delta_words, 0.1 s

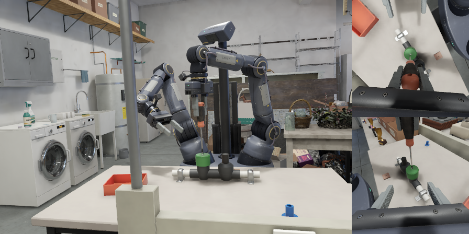R -16 185 1200, 66 53 -53, -63 0 -78, 77. L 89 104 1107, 0 100 0, 77 0 63, 32. Base. Camera 373, -1 10 99, 100 5 0

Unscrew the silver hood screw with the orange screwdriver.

R right 0 L right 2 cw 30 close 8 B500500500
